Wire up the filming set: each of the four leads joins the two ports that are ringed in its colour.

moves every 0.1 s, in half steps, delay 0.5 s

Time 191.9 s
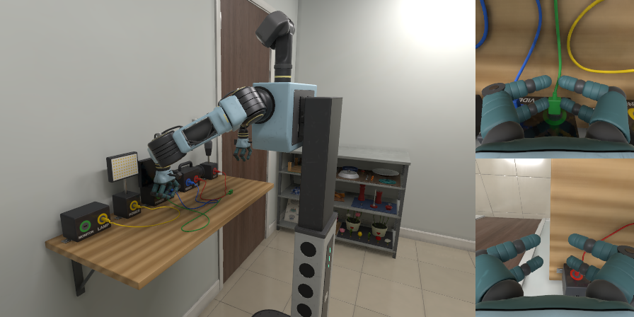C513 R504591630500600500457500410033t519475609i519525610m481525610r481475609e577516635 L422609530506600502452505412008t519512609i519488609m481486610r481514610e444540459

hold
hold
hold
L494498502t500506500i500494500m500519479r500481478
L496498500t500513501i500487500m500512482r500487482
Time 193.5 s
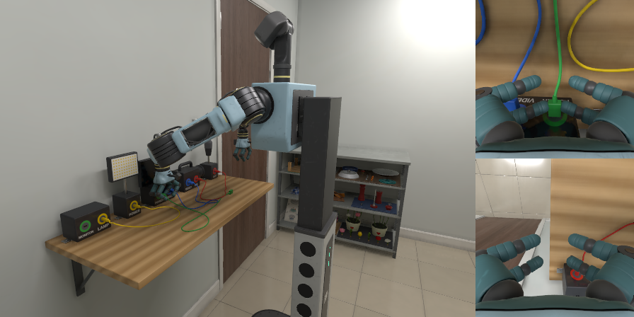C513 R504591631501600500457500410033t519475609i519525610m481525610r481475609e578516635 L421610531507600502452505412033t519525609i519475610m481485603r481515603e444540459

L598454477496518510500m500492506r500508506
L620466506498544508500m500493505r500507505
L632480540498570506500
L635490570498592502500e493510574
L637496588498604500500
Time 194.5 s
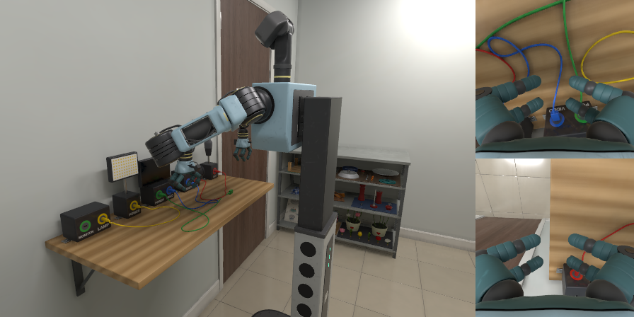C513 R504591630501600500457501410033t519475609i519525610m481525610r481475609e577516635 L448599534500600500423500437033t519525609i519475610m481476609r481524609e443539460

L601536569502582500500
L579540555502564500500
L558536539502546500500
L536524522502528498500
hold
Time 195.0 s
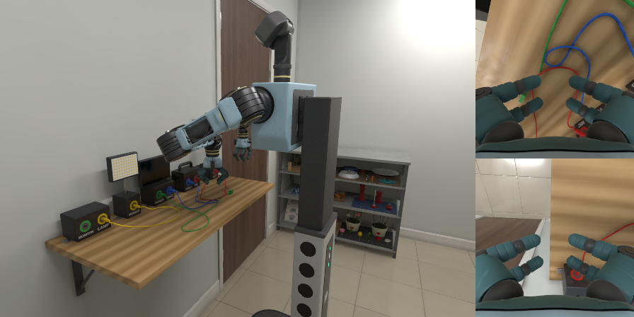C513 R504592631501600500457501410033t519475609i519525610m481525610r481475609e577516635 L474599553500600499400500505033t519525609i519475610m481475610r481524609e447542484

hold
hold
hold
hold
L500502500494500504500t500495500i500504500m500504500r500495500
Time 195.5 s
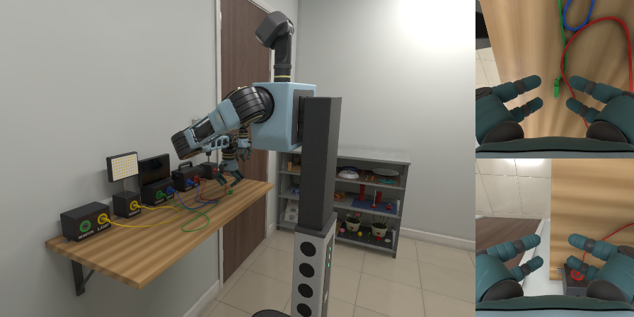C513 R504592631501600500457500410033t519475609i519525610m481525610r481475609e577516635 L487606563500600499409500541033t519525609i519475610m481475610r481524609e453543495

L500508502486500508500
L500514508474498514500t500495500i500504500m500504500r500495500
L500520512464496518500t500498499i500504498m500504498r500497498
L500522514460496519500t500493496i500512493m500512493r500489494
L502524514460498519500t500497499i500504498m500504498r500496498
L502526508470498516500t500494496i500509495m500509495r500491495
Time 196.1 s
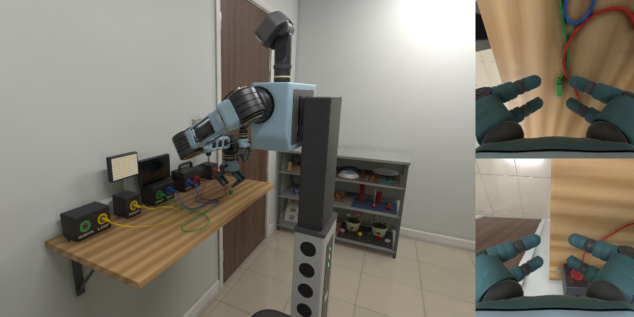C513 R504591631501600500457500410033t519475609i519525610m481525610r481475609e577516635 L488607563500600498409500542030t519523609i519477610m481477610r481523609e454543497

L500528504482500510500t500502502i500496503m500496503r500504503
L500524500492500506500
L500520498
L500512498
Li500499501m500499501
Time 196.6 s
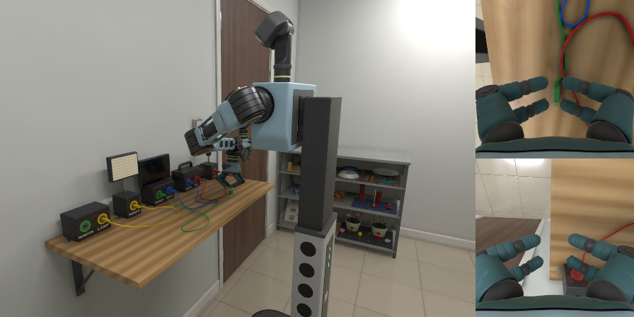C513 R504592631501600500457500410033t519475609i519525610m481525610r481475609e577516635 L487611565489596474409501541014t519516607i519486606m481486606r481514606e465542511

hold
hold
hold
L500500496t500495500i500505500m500505500r500495500
hold
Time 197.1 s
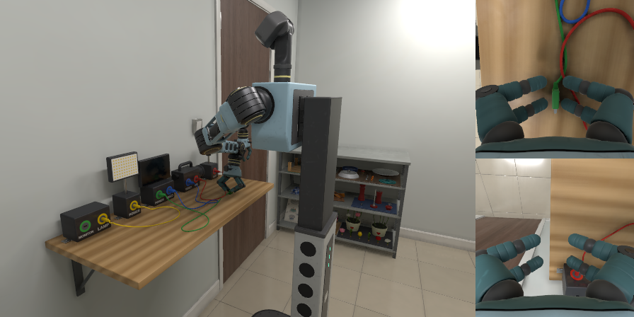C513 R504591630501600500457500410033t519475609i519525610m481525610r481475609e577516635 L487615566486594469409500541019t519518609i519482608m481482608r481517609e469543514

Li500505500m500505500
Lt500499499i500502499m500502499r500499499
Lt500498499i500504498m500504498r500496498
Lt500499499i500501499m500501499r500499499
Lt500497499i500504498m500504498r500496498
Lt500496498i500506496m500506496r500494496
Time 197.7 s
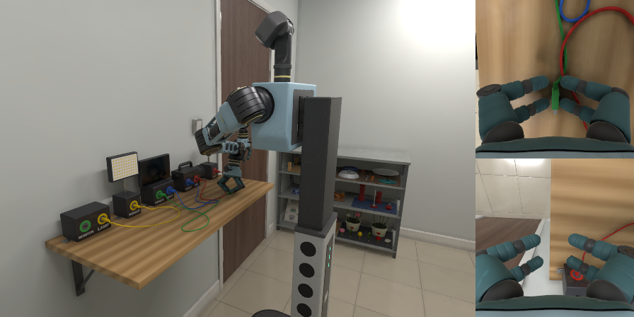C513 R504592631501600500457500410033t519475609i519525610m481525610r481475609e577516635 L487616566486594469409500541011t519513609i519486609m481486609r481514609e469543514

Lm500507496r500493496
Lt500502502i500498503m500499502r500501502
L502498496t500503503i500496504
L508498494
L518498492500498500500r500500502
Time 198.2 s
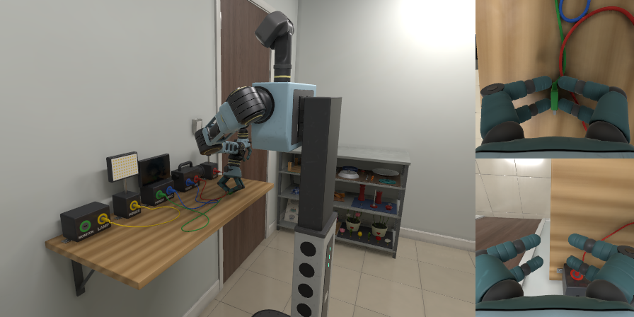C513 R504592631501600500457500410033t519475609i519525610m481525610r481475609e577516635 L487616566486594469409500541004t519510607i519490607m481489608r481511607e469543514

L532500486r500500501
L544500483500496500500
L552500479500496500500
L554498479500496500500r500499500
L546498481500496500500
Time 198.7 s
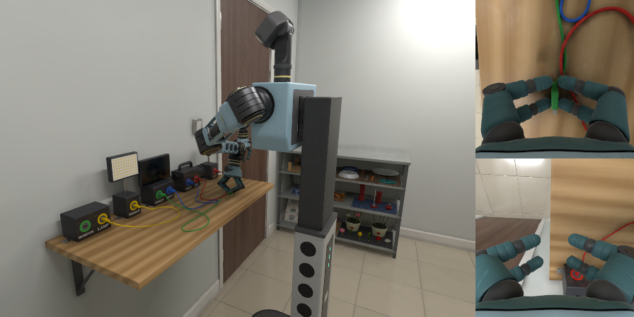C513 R504592631501600500457500410033t519475609i519525610m481525610r481475609e577516635 L488616566486594469409500540007t519512609i519489609m481488609r481512609e469543514

L536498484r500499499
L524500488m500501499
hold
Lr500499499
hold
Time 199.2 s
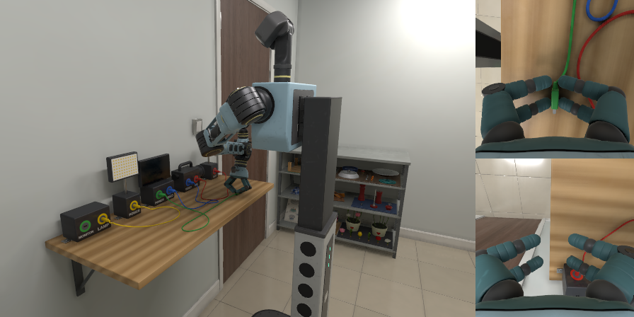C513 R504591631501600500457500410033t519475609i519525610m481525610r481475609e577516635 L497616562486594469408499538007t519512609i519489609m481488610r481512610e471545513

hold
L500498498t500503500i500496500m500497499r500503499
hold
Lm500497500r500503499
hold
hold
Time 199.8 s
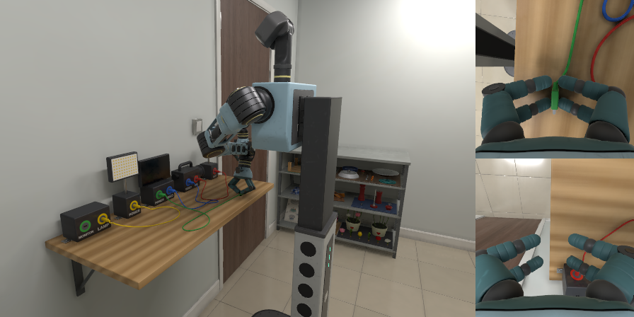C513 R504592631501600500457500410033t519475609i519525610m481525610r481475609e577516635 L500616561487594468407500538007t519512609i519489609m481488609r481512609e472546513

L500494496r500500501
L500488496
L500478496
L502472496504502502500
L502478492516506510500
L504490486530512520500
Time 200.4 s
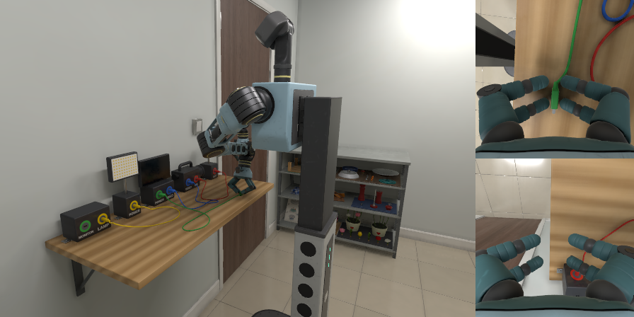C513 R504592631501600500457500410033t519475609i519525610m481525610r481475609e577516635 L500615561487594468407500538014t519515609i519485609m481485609r481515609e472546513

L504500480542516529500
L506506478546518531500
L506510480542514527500
L506510484532510518500
L504508488520506512500
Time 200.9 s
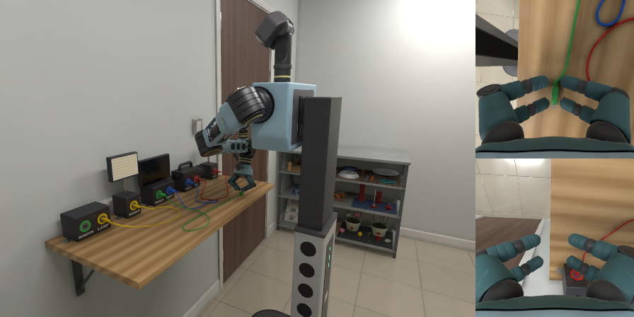C513 R504592631501600500457500410033t519475609i519525610m481525610r481475609e577516635 L500612561482595475409493540014t519515609i519485609m481485609r481515609e468544512

hold
hold
hold
hold
L500506498
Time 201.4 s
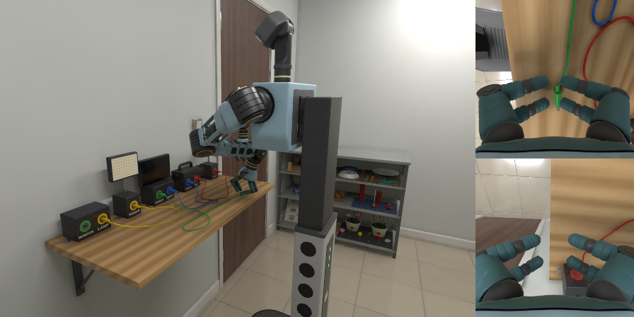C513 R504591631501600500457500410033t519475609i519525610m481525610r481475609e577516635 L500613558465594502415468543014t519515609i519485609m481485609r481515609e464544508

L498510498
L498510498
L496508498
L494506500
L490506502500500500500
L488506502
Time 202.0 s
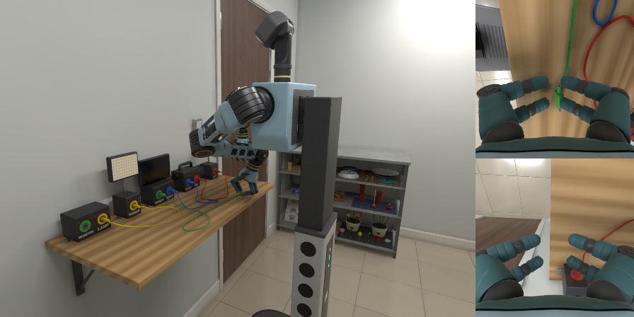C513 R504591631501600500457500410033t519475609i519525610m481525610r481475609e577516635 L500614558464593503416466543014t519515609i519485609m481485609r481515609e464544508

L486506504502502502500r500502503
L486506504502502504500r500503504
L486508504502502506500r500503505
L488508502500500504500
L490508502498500498500
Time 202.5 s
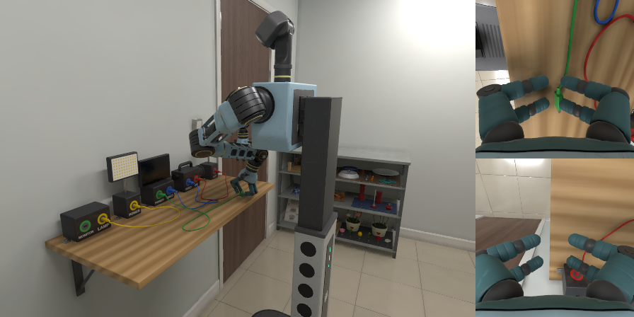C513 R504591630501600500457500410033t519475609i519525610m481525610r481475609e577516635 L500615559464593504416466542014t519515609i519485609m481485609r481513606e463544508

L492506502494498488500
L492508502488496478500
L492508502484496468500r500499500
L494508500482494462500
L494510500483494458500r500498499
